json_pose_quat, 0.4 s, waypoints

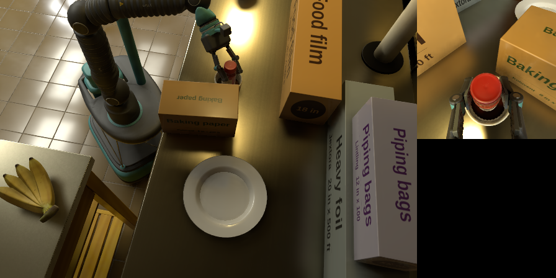R 493 290 1001, 80 0 -60, 1 -100 1, 41. Camera 939 -105 1760, -35 25 -90, 56 83 1
{"arm": {"position": [0.493, 0.290, 1.001], "rotation": [0.001, 0.895, 0.004, 0.445], "gripper": 0.041}}

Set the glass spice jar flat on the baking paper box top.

{"arm": {"position": [0.493, 0.288, 1.048], "rotation": [0.002, 0.896, 0.004, 0.444], "gripper": 0.030}}
